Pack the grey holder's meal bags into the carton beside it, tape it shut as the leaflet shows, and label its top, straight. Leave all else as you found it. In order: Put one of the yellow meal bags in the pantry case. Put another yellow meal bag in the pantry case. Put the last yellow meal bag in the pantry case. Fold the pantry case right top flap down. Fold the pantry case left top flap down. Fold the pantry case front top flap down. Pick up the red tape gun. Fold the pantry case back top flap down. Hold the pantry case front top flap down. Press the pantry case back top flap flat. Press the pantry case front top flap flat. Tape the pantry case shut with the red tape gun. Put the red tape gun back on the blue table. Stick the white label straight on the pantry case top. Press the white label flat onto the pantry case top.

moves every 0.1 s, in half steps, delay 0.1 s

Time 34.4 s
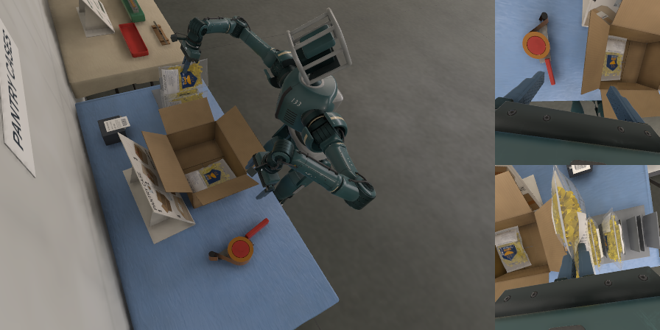C554 R448723536468593484456500590006e506697604 L528723392470595507467483593110e612699372

R532498384
R534498382
R534500382500498498500
R533502388e472476414
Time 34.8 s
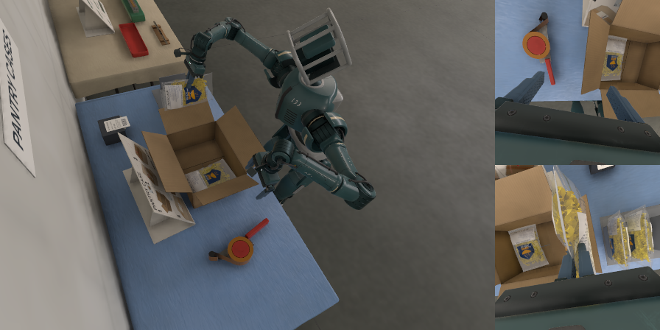C554 R455723511468594484455500590006e497692588 L528723392470595507467483593110e612699372

R528516406e479484426
R521532431500500500500
R510558463
R503570488
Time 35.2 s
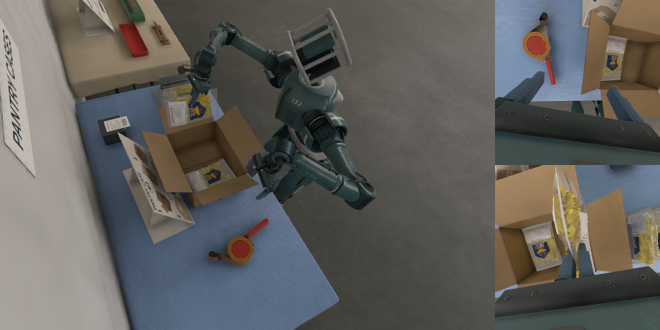C554 R462727491469594485455500589006e492689572 L528723392470595507467483593110e612698372

R500550498
R500516500
hold
hold
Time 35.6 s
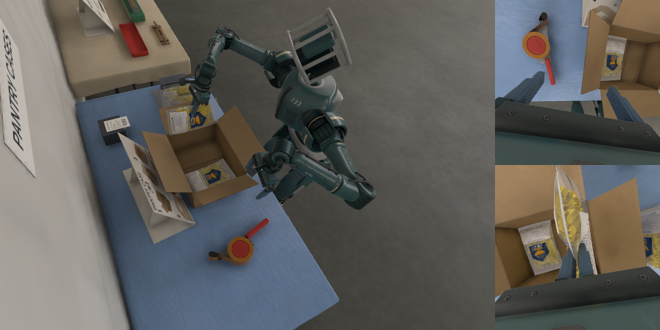C554 R462738489470594485455500589006e491694572 L528723392470595507467483593110e612698372

hold
hold
hold
hold
